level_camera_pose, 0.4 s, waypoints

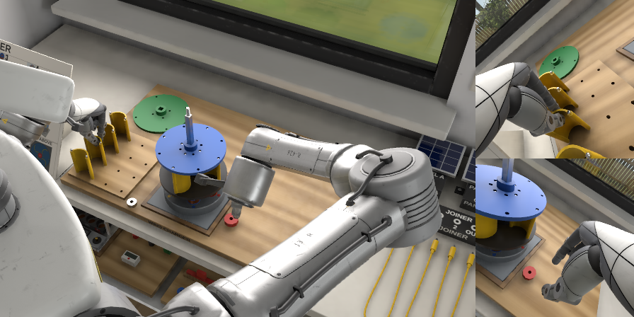R 2 946 789, -16 98 6, 33 0 95, 23, tips 14 24 134, 16 78 136, 7 46 80, -11 43 71. L -355 991 1039, 2 100 4, -49 4 -87, 0, tips 17 -41 134, 18 -56 135, 7 -47 76, -11 -43 68. Camera 1086, 0 72 70, 100 0 0
R501737447484598506533500595023t500500500i500500500m500500500r500500500 L411748510502600504451504413000t500500500i500500500m500500500r500500500

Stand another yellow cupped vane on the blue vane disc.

R501737447483598506533500595022t500499500 L411743509501600504453504412000t501488496i502513495m500500496r500499495
